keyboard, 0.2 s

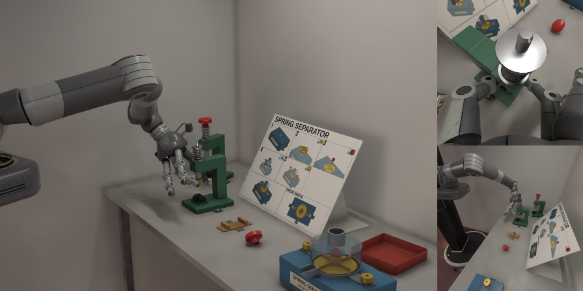R -83 609 1791, 62 73 -29, -39 -2 -92, 33, tips 0 -29 176, 30 125 157, 0 27 178, -30 124 157. Base. Camera 1528, -1 27 96, 100 3 0

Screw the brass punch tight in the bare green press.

> r1 w1 e12 x1
